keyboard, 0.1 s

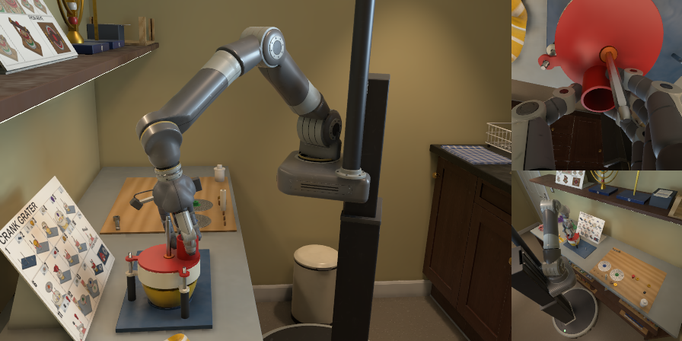R -154 499 1075, 19 97 12, -36 -4 93, 44, tips 0 -30 175, 30 20 176, 0 37 178, -30 21 176. Base. Camera 672, 1 28 96, 100 -3 0

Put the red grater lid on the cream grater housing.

> x15 thumb 0 -16 8 index 0 7 3 middle 0 15 7 ring 0 7 2
